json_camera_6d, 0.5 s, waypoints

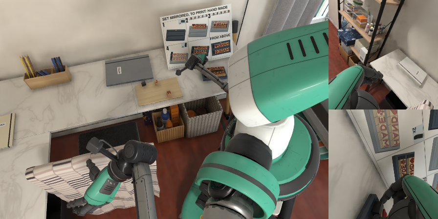R 233 -237 1312, 62 39 68, -14 -80 58, 13, tips 15 28 124, 15 66 125, 6 45 62, -10 43 56, -22 42 51. L -226 202 612, -69 8 72, 27 -90 35, 96, tips 15 12 123, 21 -106 124, 4 -106 125, -13 -107 122, -28 -104 102. Base. Camera 981, -5 -58 -81
{"right": {"position": [0.233, -0.237, 1.312], "rotation": [-0.772, 0.458, 0.440, -0.144, -0.801, 0.582], "gripper": 0.013, "thumb": [0.015, 0.028, 0.124], "index": [0.015, 0.066, 0.125], "middle": [0.006, 0.045, 0.062], "ring": [-0.010, 0.043, 0.056], "little": [-0.022, 0.042, 0.051]}, "left": {"position": [-0.226, 0.202, 0.612], "rotation": [-0.677, -0.435, -0.594, 0.269, -0.897, 0.350], "gripper": 0.096, "thumb": [0.015, 0.012, 0.123], "index": [0.021, -0.106, 0.124], "middle": [0.004, -0.106, 0.125], "ring": [-0.013, -0.107, 0.122], "little": [-0.028, -0.104, 0.102]}, "base": [0.000, 0.000, 0.000]}

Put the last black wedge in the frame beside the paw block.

{"right": {"position": [0.204, -0.251, 1.280], "rotation": [-0.745, 0.555, 0.370, -0.291, -0.769, 0.569], "gripper": 0.017, "thumb": [0.015, 0.025, 0.124], "index": [0.015, 0.069, 0.125], "middle": [0.006, 0.044, 0.071], "ring": [-0.010, 0.041, 0.063], "little": [-0.021, 0.039, 0.058]}, "left": {"position": [-0.226, 0.202, 0.612], "rotation": [-0.677, -0.435, -0.594, 0.269, -0.897, 0.350], "gripper": 0.096, "thumb": [0.015, 0.012, 0.123], "index": [0.021, -0.106, 0.124], "middle": [0.004, -0.106, 0.125], "ring": [-0.013, -0.107, 0.122], "little": [-0.028, -0.104, 0.102]}, "base": [0.000, 0.000, 0.000]}
